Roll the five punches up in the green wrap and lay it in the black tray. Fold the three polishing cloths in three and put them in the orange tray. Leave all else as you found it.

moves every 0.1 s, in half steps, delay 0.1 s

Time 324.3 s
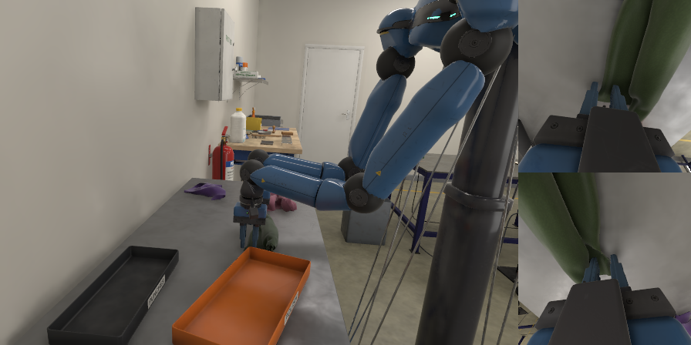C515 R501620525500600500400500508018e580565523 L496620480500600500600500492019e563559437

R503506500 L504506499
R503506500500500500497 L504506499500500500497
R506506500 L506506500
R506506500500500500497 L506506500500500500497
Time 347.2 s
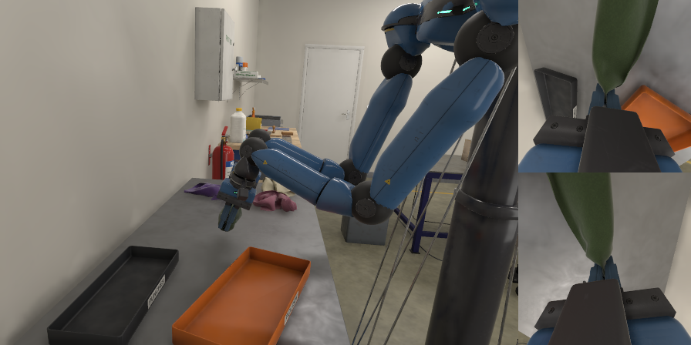C515 R482598514469595503405469508008e577565509 L478598464469595503595531492008e563559422

hold
B500501500
hold
hold
B500501500
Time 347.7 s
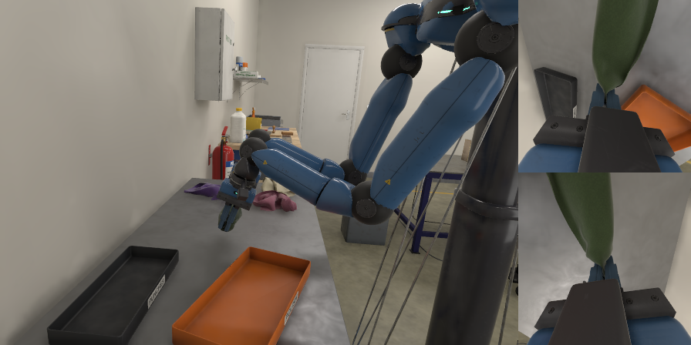C515 R482598514469595502405469508008e577565509 L478598464469595503595531492008e563559421

B500502500
B500503500
B500503500
B500503500
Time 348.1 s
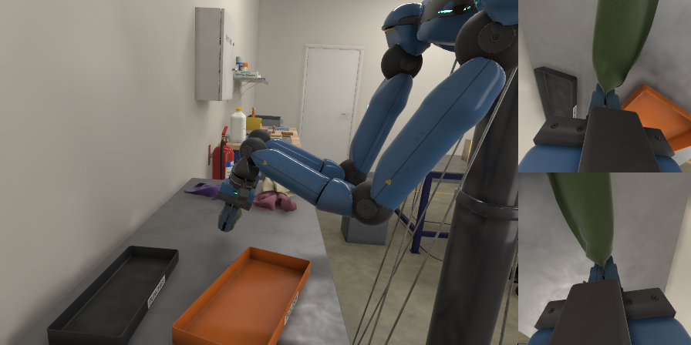C515 R482598513469595502405469508008e577565508 L478598463469595502595531492008e563559421

B500503500
B501504500
B501504500
B500504500
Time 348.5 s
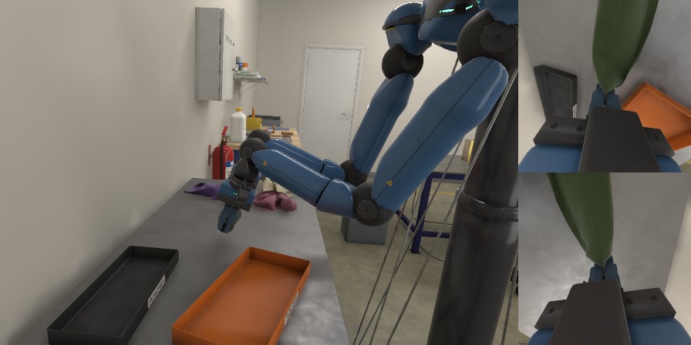C515 R482598511469595502405469508008e576565506 L478598462469595503595531492008e562559419

B500504500
B500505500
B500505500
B500505500
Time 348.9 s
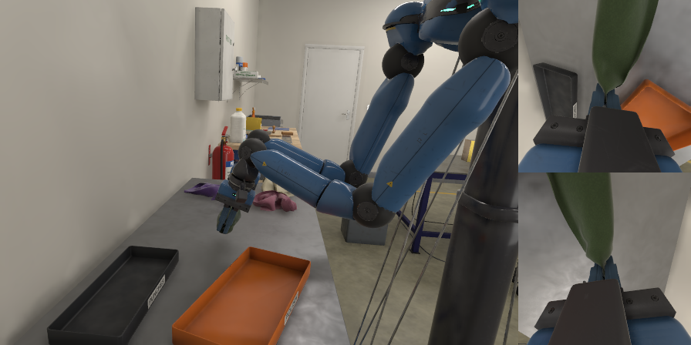C515 R481598509469595503405469508008e576565505 L478598460469595503595531492008e562559417

B500505500
B500506500
B500506500
B500505500
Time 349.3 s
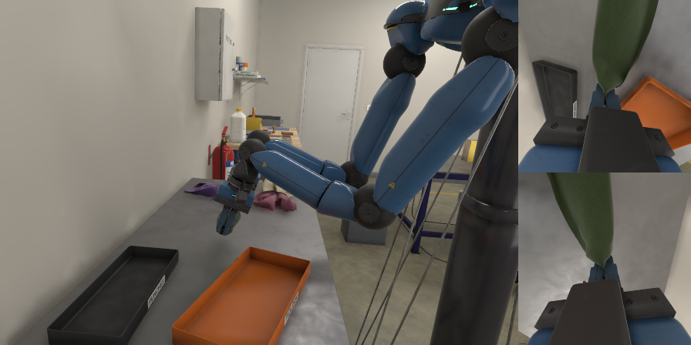C515 R481598507469595503405469508008e576565502 L478598458469595503595531492008e562559415

B500505500
B500505500
B500505500
B500505500
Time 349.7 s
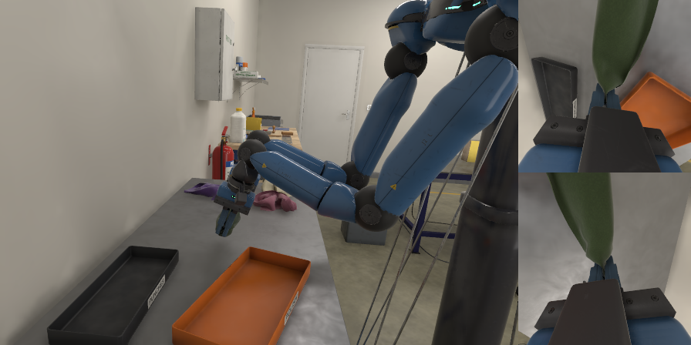C515 R481598504469595503405469508008e576565500 L477598455469595503595531492008e562559412

B500505500
B500505500
B500505500
B500505500
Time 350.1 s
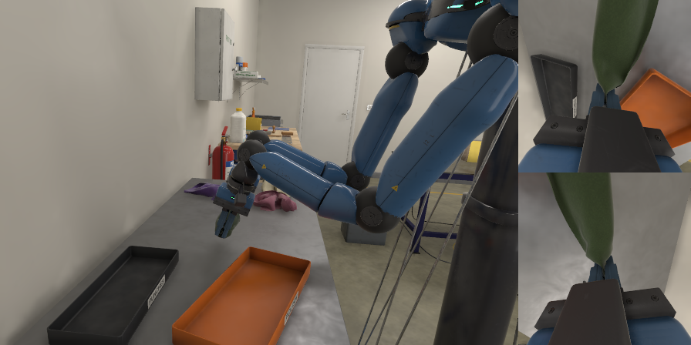C515 R481598503469595503405469508008e576565498 L477598453469595503595531492008e562559410

B500504500
B500504500
B501503500
B501503500
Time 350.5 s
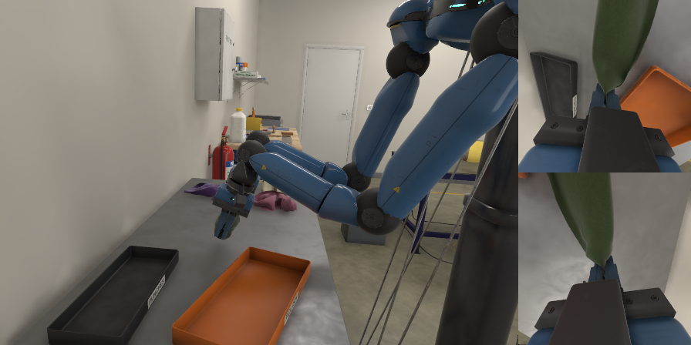C515 R481598500469595503405469508008e576565496 L477598451469595503595531492008e562559408

B500503500
hold
B500502500
hold
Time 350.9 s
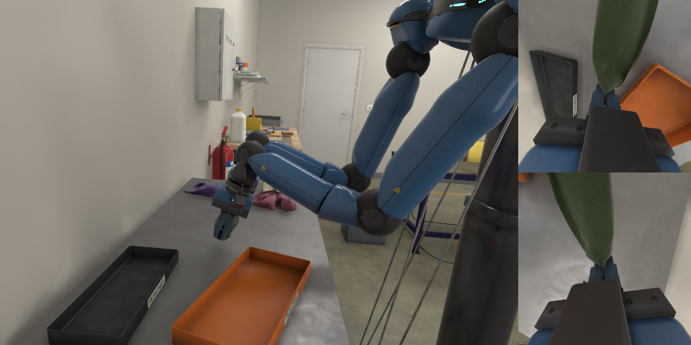C515 R481598499469595503405469508008e576565495 L477598450469595503595531492008e561559407

hold
B500501500
hold
hold
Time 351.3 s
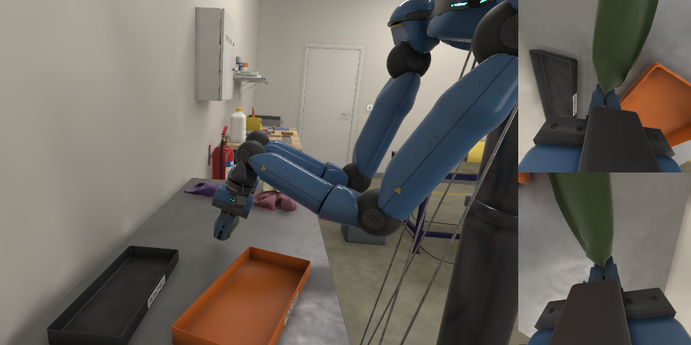C515 R481598499469595503405469508008e575565494 L477598449469595503595531492008e561559407

hold
hold
B500501500
B500502500
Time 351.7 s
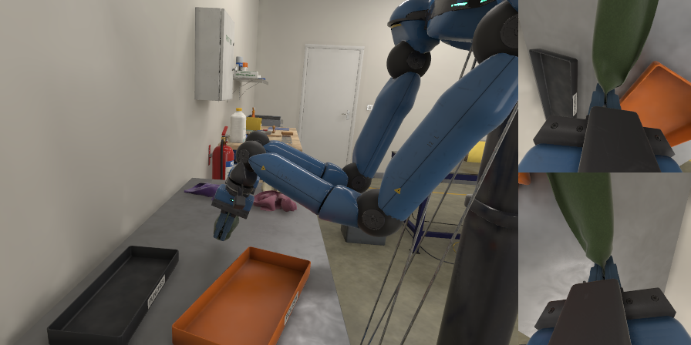C515 R481598499469595503405469508008e575565494 L477598449469595503595531492008e561559407

B500503500
B500503500
B500503500
B500503500
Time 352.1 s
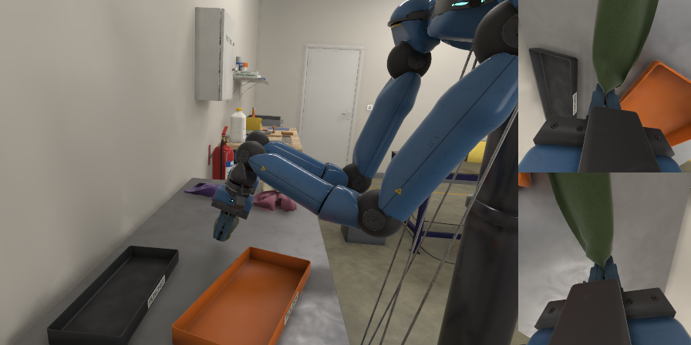C515 R480598497469595503405469508008e575565493 L477598448469595503595531492008e561559405

B500504500
B500504500
B500504500
B500505500
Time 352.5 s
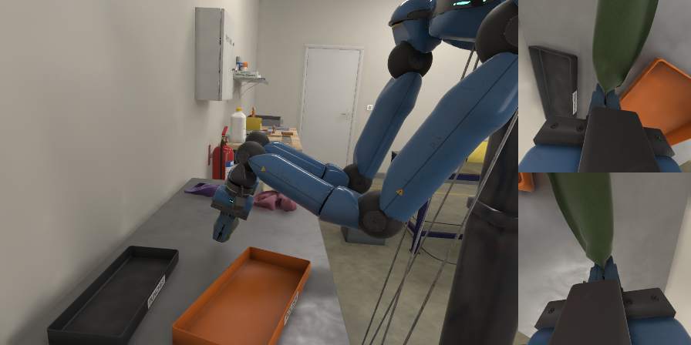C515 R480598496469595502405469508008e575565491 L477598447469595503595531492008e561559404

B500505500
B500505500
B500505501
B500505500
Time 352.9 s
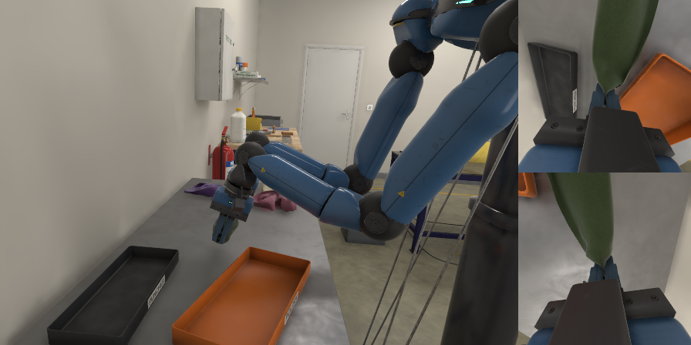C515 R480598494469595503405469508008e575565489 L477598444469595503595531492008e561559402

B500505500
B500506500
B501506500
B501505500
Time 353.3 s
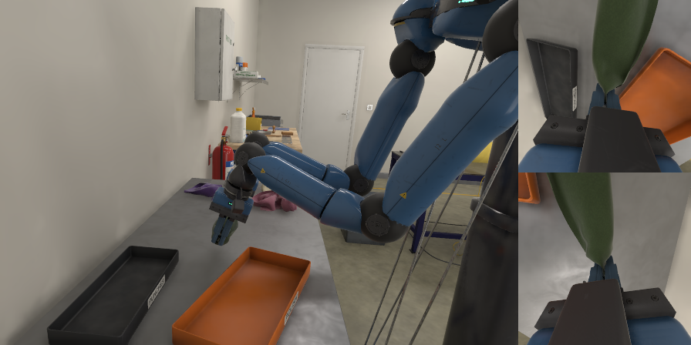C515 R480598491469595502405469508008e575565486 L476598442469595502595531492008e561559399

B500505500
B500505500
B500505500
B500505500
